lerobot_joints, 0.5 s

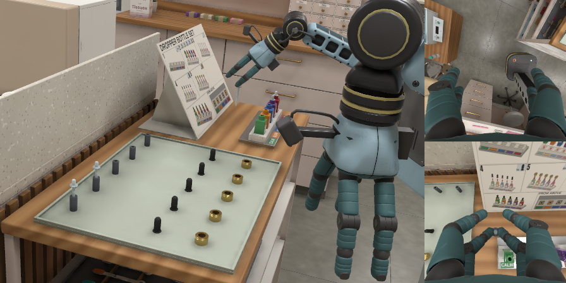R joints 121 129 -103 121 -109 70 -77, 361 -584 1058, 61 -22 -76, -35 -93 -1, 23, tips 19 -20 131, 19 20 131, -19 10 132, -19 -9 132. L joints 162 85 -133 112 -74 115 -62, 357 403 1162, 0 0 -100, 0 -100 0, 112, tips 19 66 131, 19 -66 131, -19 -66 131, -19 66 131. Torso joints 725. Base. Camera 564 903 1459, -10 -92 -38, -99 6 10
{"right_j1.pos": 120.8, "right_j2.pos": 128.9, "right_j3.pos": -103.0, "right_j4.pos": 120.6, "right_j5.pos": -109.2, "right_j6.pos": 69.9, "right_j7.pos": -77.0, "right_grip.pos": 21, "right_thumb_x.pos": 18.6, "right_thumb_y.pos": -20.1, "right_thumb_z.pos": 130.7, "right_index_x.pos": 18.6, "right_index_y.pos": 19.6, "right_index_z.pos": 131.2, "right_middle_x.pos": -18.6, "right_middle_y.pos": 10.1, "right_middle_z.pos": 132.3, "right_ring_x.pos": -18.6, "right_ring_y.pos": -9.3, "right_ring_z.pos": 131.9, "left_j1.pos": 162.2, "left_j2.pos": 84.9, "left_j3.pos": -133.5, "left_j4.pos": 111.5, "left_j5.pos": -73.7, "left_j6.pos": 114.6, "left_j7.pos": -62.1, "left_grip.pos": 100, "left_thumb_x.pos": 18.6, "left_thumb_y.pos": 66.1, "left_thumb_z.pos": 131.0, "left_index_x.pos": 18.6, "left_index_y.pos": -66.1, "left_index_z.pos": 131.0, "left_middle_x.pos": -18.6, "left_middle_y.pos": -66.1, "left_middle_z.pos": 131.0, "left_ring_x.pos": -18.6, "left_ring_y.pos": 66.1, "left_ring_z.pos": 131.0, "t1.pos": 724.8, "forward.pos": 0.0, "left.pos": 0.0, "turn_left.pos": 0.0}

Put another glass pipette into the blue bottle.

{"right_j1.pos": 120.3, "right_j2.pos": 138.0, "right_j3.pos": -93.3, "right_j4.pos": 106.9, "right_j5.pos": -102.2, "right_j6.pos": 72.9, "right_j7.pos": -97.7, "right_grip.pos": 21, "right_thumb_x.pos": 18.6, "right_thumb_y.pos": -20.0, "right_thumb_z.pos": 130.8, "right_index_x.pos": 18.6, "right_index_y.pos": 19.5, "right_index_z.pos": 131.3, "right_middle_x.pos": -18.6, "right_middle_y.pos": 1.3, "right_middle_z.pos": 128.6, "right_ring_x.pos": -18.6, "right_ring_y.pos": -0.3, "right_ring_z.pos": 128.0, "left_j1.pos": 162.2, "left_j2.pos": 85.0, "left_j3.pos": -133.5, "left_j4.pos": 111.6, "left_j5.pos": -73.8, "left_j6.pos": 114.6, "left_j7.pos": -62.1, "left_grip.pos": 100, "left_thumb_x.pos": 18.6, "left_thumb_y.pos": 66.1, "left_thumb_z.pos": 131.0, "left_index_x.pos": 18.6, "left_index_y.pos": -66.1, "left_index_z.pos": 131.0, "left_middle_x.pos": -18.6, "left_middle_y.pos": -66.1, "left_middle_z.pos": 131.0, "left_ring_x.pos": -18.6, "left_ring_y.pos": 66.1, "left_ring_z.pos": 131.0, "t1.pos": 724.9, "forward.pos": 0.0, "left.pos": 0.1, "turn_left.pos": 0.0}
